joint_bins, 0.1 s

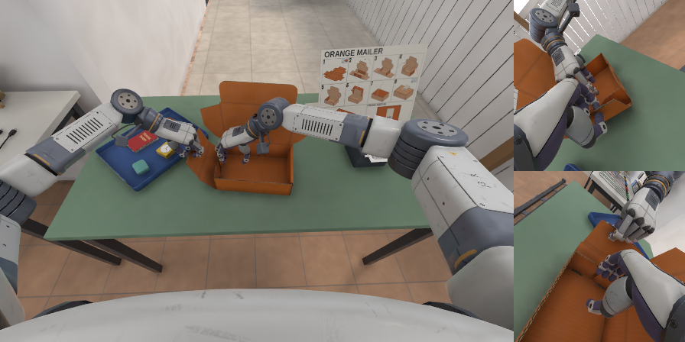R joints 73 19 -89 80 95 -45 -31, 546 77 873, 1 7 -100, 10 99 7, 50, tips 15 14 124, 21 79 126, 4 80 126, -12 80 122, -28 82 109. L joints 56 48 -61 81 115 -73 -76, 540 202 893, -2 -20 -98, 8 98 -20, 0, tips 18 -40 105, 19 -54 106, 6 -45 62, -10 -43 56, -22 -42 51. Torso joints 703. Base. Head 0 55. Camera 123 1 1404, 58 0 -82, 0 -100 0

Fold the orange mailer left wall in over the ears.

130 138 124 134 123 132 138 129 128 129 128 128 128 128 128 128 128 128 126 128 128 127 128 128 128 128 127 128 128 128 0 128 128 128 128 128 128 128 128 128 128 128 128 128 128 128 128 128 128 128 128 128
